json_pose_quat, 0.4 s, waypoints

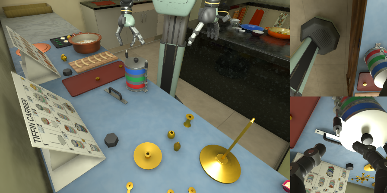R 492 -156 1117, 25 5 -97, -19 98 0, 41, tips 0 -30 147, 23 98 133, 0 29 149, -23 99 132. L 449 244 1182, -1 0 -100, 83 -56 0, 126, tips 0 85 139, 23 -84 140, 0 -84 140, -23 -84 140. Base. Camera 1237 248 1456, -70 -26 -67, -37 93 2
{"right": {"position": [0.492, -0.156, 1.117], "rotation": [0.130, -0.097, 0.987, 0.014], "gripper": 0.041, "thumb": [0.000, -0.030, 0.147], "index": [0.023, 0.098, 0.133], "middle": [0.000, 0.029, 0.149], "ring": [-0.023, 0.099, 0.132]}, "left": {"position": [0.449, 0.244, 1.182], "rotation": [0.000, -0.882, -0.471, 0.003], "gripper": 0.126, "thumb": [0.000, 0.085, 0.139], "index": [0.023, -0.084, 0.140], "middle": [0.000, -0.084, 0.140], "ring": [-0.023, -0.084, 0.140]}, "base": [0.000, 0.000, 0.000]}

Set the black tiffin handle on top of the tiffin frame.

{"right": {"position": [0.492, -0.156, 1.116], "gripper": 0.126, "thumb": [0.000, -0.075, 0.145], "index": [0.023, 0.074, 0.147], "middle": [0.000, 0.074, 0.147], "ring": [-0.023, 0.075, 0.146]}, "left": {"rotation": [0.001, -0.882, -0.471, 0.003], "thumb": [0.000, 0.086, 0.138], "index": [0.023, -0.085, 0.140]}}
